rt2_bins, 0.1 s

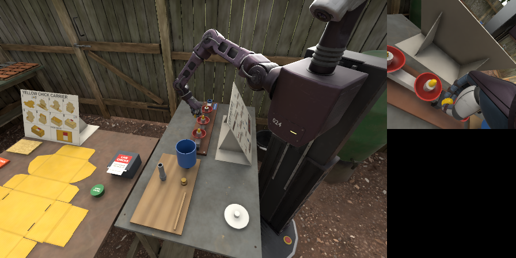R 162 -494 152, 6 -4 -100, -57 82 -7, 10, tips 13 27 104, 20 48 105, 5 50 106, -9 36 47, -19 35 43. Base. Camera 603 221 758, -39 -65 -65, -85 53 -3

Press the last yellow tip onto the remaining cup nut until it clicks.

0 112 119 130 128 132 147 255 128 128 128 128 128 128 128 128 128 128 128 128 128 128 128 128 128 128
